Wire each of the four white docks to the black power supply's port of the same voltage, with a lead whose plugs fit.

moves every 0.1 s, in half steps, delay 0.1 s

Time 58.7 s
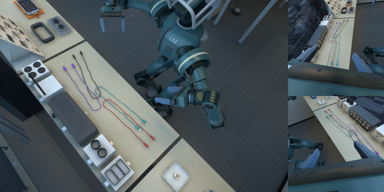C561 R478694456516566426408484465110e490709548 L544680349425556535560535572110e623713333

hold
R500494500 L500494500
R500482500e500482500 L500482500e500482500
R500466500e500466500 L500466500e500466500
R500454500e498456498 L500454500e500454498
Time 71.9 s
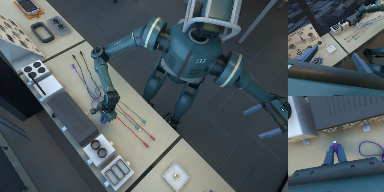C561 R471749336476595478431499573014e463706420 L630661309421556476496535594110e700694351

hold
R490502490
R479504481500502500500
R477502477
R479498481
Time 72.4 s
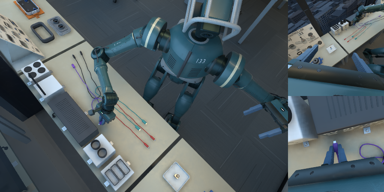C561 R469750334476595478432499573014e463706418 L630661309421556476496535594110e700694351

R484498484
R488500488
R490502490
R488502488
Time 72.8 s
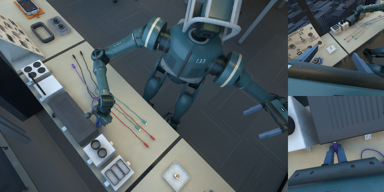C561 R466749331476595479432499573014e463705416 L631661309421556476496535594110e700694351

R486502486
R484502486
hold
R486502490
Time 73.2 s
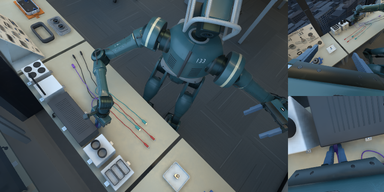C561 R465749330477595479431499573014e464705414 L631661310421556476496535594110e700694351

hold
hold
R494502498
R502502506
R504502506
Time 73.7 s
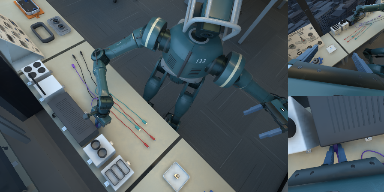C561 R465749330477595478432500573014e464705415 L631661309421556476496535594110e700694351

hold
hold
R500500500500500500500
hold
hold
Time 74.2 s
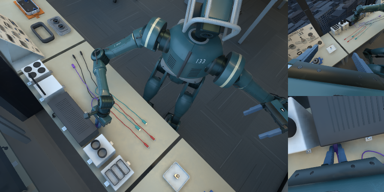C561 R465750330476594477432500573014e463705416 L630661309421556476496535594110e700694351

hold
R500500502500500500514
hold
hold
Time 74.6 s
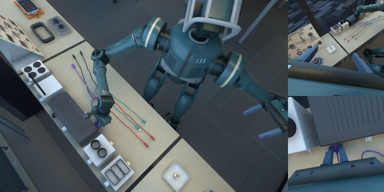C561 R465750330476594477432500573022e463705416 L630661309421556476496535594110e700694351

hold
R504490504
R514468516502502498500
R519450536502512498500
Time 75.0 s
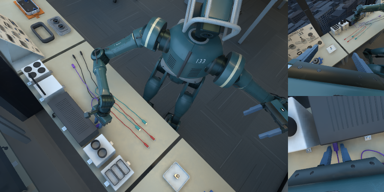C561 R465748331476594478432500573028e463705416 L630661309421556476496535594110e700694351

R514444564500530500500
R496454590500546502500
R463478605500554502500
R437496610500554502500
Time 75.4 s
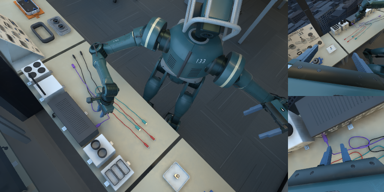C561 R467737346471594484452500588028e460702423 L631661309421556476496535594110e700694351

R427500612502554500500
R427500610502554500500
R429500610500552502500
R429500610500552502500
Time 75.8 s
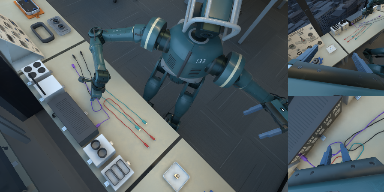C561 R451737371466594497492500600028e457694444 L630661309421556476496535594110e700694351

R429500610502554502500
R431500610502554502500
R431500610500552502500
R431500612500552500500
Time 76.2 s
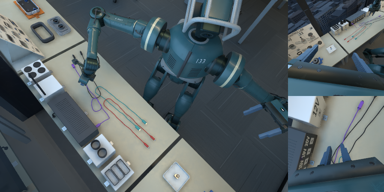C561 R436737395466593511531500595028e458675461 L630661309421556476496535594110e700694351

R431500610502554500500
R435502606502552502500e519448524
R441506598502546502500
R450514581502540500500
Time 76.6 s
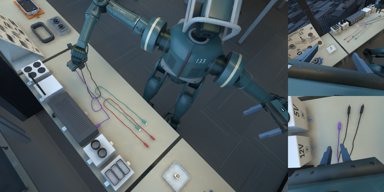C561 R421737419472593524566500575028e463658469 L630661309421556476496535594110e700694351

R465526557502532500500
R479532535502522502500
R488528518502514502500
R494518508500508500500
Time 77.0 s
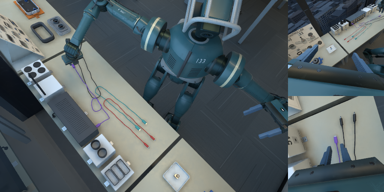C561 R415742430477593530580500560028e463657470 L630661309421556476496535594110e700694351

R498510504
hold
R500502500
hold
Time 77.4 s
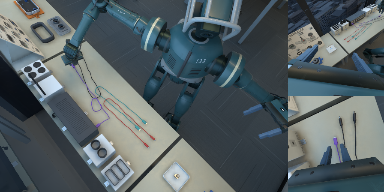C561 R414744431478593531582500557028e463658469 L630661309421556476496535594110e700694351

hold
R494524506
R488546512
R486552514
R488542514
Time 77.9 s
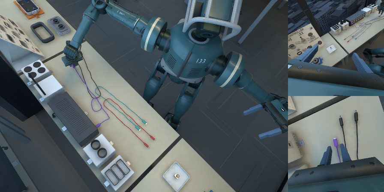C561 R413750433479593531582500557028e462661468 L630661309421556476496535594110e700694351

R492530510
R496520506
R498512502
hold
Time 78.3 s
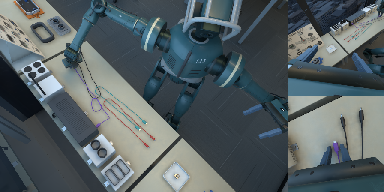C561 R411757435478593531582500557028e461664467 L630661309421556476496535594110e700694351

R500500500
R500500500500498500472
hold
hold
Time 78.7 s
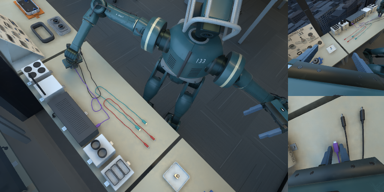C561 R411757435478593530581500558019e461665467 L630661309421556476496535594110e700694351

hold
hold
hold
R498480500500490500500
R496460500500478500500
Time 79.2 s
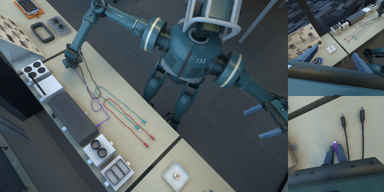C561 R411757435478593530581500559014e461664467 L630661309421556476496535594110e700694351

R492456500500462500500
R486466498500448500500
R478474501500442500500
R472480503500442500500
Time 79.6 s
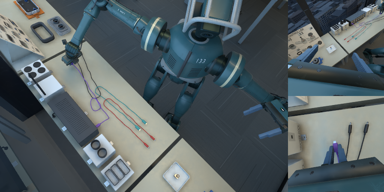C561 R408748435469593522558500582014e463656470 L630661309421556476496535594110e700694351

R466488505498442500500
R464494505498442500500
R464498505500442500500
R466500505500442500500
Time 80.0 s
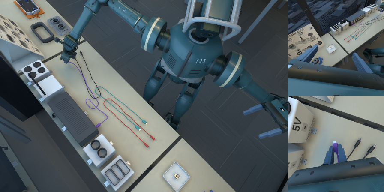C561 R401746436463593507517500598014e466650472 L630661309421556476496535594110e700694351

R466502503500442502500
R466504499500442502500
R468508491502442500500
R470508483502442500500
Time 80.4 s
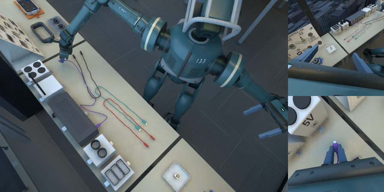C561 R393747436464593491474500597014e466652473 L630661309421556476496535594110e700694351

R475508479500442502500
R479506477500448502500
R481504478500460500500
R485502480502472500500
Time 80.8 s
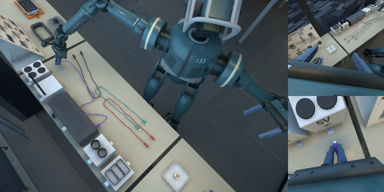C561 R389748432469593479442499581014e464660472 L630661309421556476496535594110e700694351

R486500482500484500500
R486500486
R490500492
R496500496
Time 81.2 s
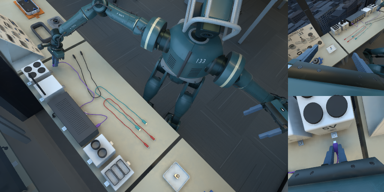C561 R385749428473593475431500573014e462665470 L630661309421556476496535594110e700694351

hold
hold
hold
R490500488502500500500
R479500477
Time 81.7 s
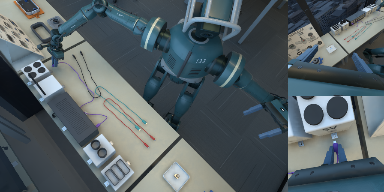C561 R385749428473593475431500573014e462665469 L630661309421556476496535594110e700694351

R475502475
R477500481
R484500484
R488500488
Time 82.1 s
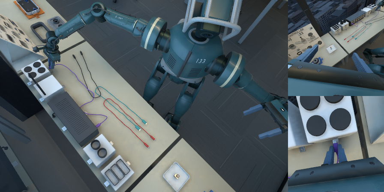C561 R380749423473593476431499573014e459671465 L630661309421556476496535594110e700694351

R490502490
R488502488
R486502486
R482502482
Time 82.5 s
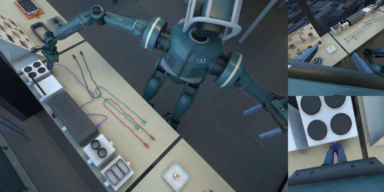C561 R379749423474594476431499573014e459674462 L631661309421556476496535594110e700694351

hold
hold
hold
hold
R496502496
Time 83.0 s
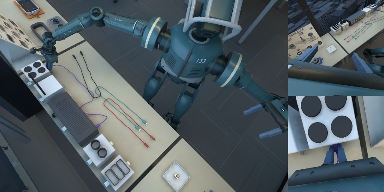C561 R378749422475594477431499572014e458675461 L631661309421556476496535594110e700694351

R502502502
hold
hold
R502500500500498500511
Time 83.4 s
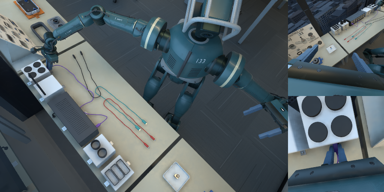C561 R378749422472593475431499573014e458673463 L630661309421556476496535594110e700694351

hold
R502500502
hold
R502496502
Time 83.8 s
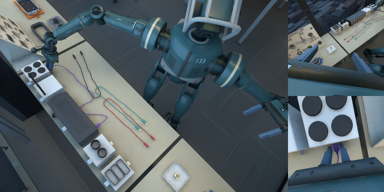C561 R378749422473593475431499572025e459673463 L630661309421556476496535594110e700694351

R508476508500504500500
R516454518500510500500
R521450525500528498500
R525460529502548498500
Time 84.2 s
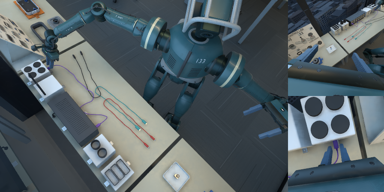C561 R380744424472593476433499575025e460669467 L630661309421556476496535594110e700694351

R531474531502558498500e523460533
R537482535500558498500e523460529
R541490537500558498500
R545496537500558498500
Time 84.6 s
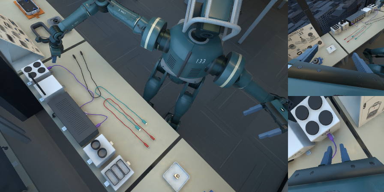C561 R387737431466593489467499595025e465659474 L630661309421556476496535594110e700694351

R545500533500560498500
R545500533500560496500
R547500533500558496500
R547500535498558498500
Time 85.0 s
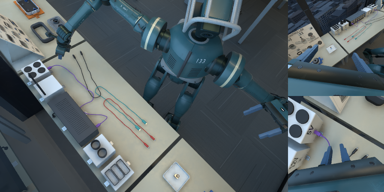C561 R397736438465594505511499599025e469651476 L630661309421556476496535594110e700694351

R547504535498558498500
R545508535500558498500
R539516533500556498500
R531522531500552498500
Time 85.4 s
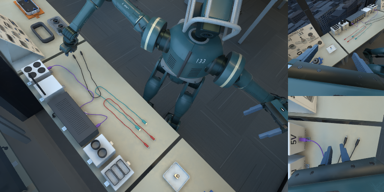C561 R407737446471594518552500585025e471645477 L630661309421556476496535594110e700694351

R519526524498542498500
R506524514498532498500
R502520508500520500500
R500514504500512500500
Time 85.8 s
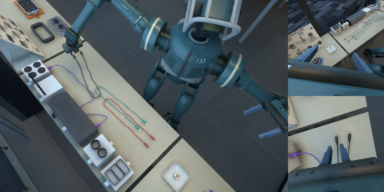C561 R411742451479595525577500564025e470647476 L630661309421556476496535594110e700694351

R498508502
hold
R500502500
hold
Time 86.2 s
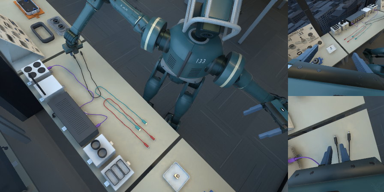C561 R411744451481595526580500560025e469648475 L630661309421556476496535594110e700694351

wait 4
R498500498
hold
hold
hold
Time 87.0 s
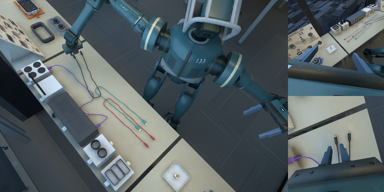C561 R411744451481595526580500560025e469648475 L630661309421556476496535594110e700694351

R494522508500502500500
R488546514500504500500
R488552514500504500500
R490544514
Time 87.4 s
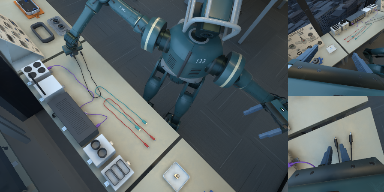C561 R410751453481595526581500558025e467651474 L630661309421556476496535594110e700694351

R492532510500502500500
R494520506
R498512502
R500506502
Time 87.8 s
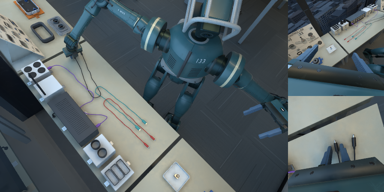C561 R408757455482595526582500557025e465656472 L630661309421556476496535594110e700694351

R500502500
hold
R500500500500500500484
hold
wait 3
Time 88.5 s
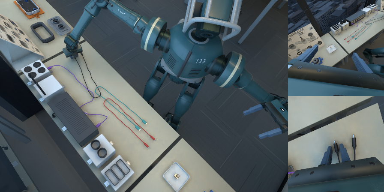C561 R408758455482595526582500557020e465656472 L630661309421556476496535594110e700694351

hold
hold
hold
R500466498500492500500e512482514
R502434492500482500500
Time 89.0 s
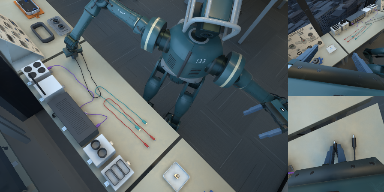C561 R408757455482595526581500558011e465656472 L630661309421556476496535594110e700694351

R519424465500468500500
R540436433500454500500
R556464409500448500500
R563492394500448500500
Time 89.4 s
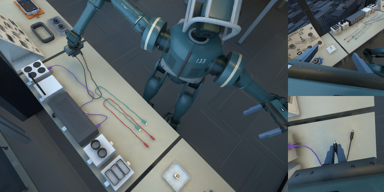C561 R414742445474595520562500578011e470647476 L630661309421556476496535594110e700694351

R567506386500448500500
R569506386500448500500
R571504388500448498500
R571504388500448498500
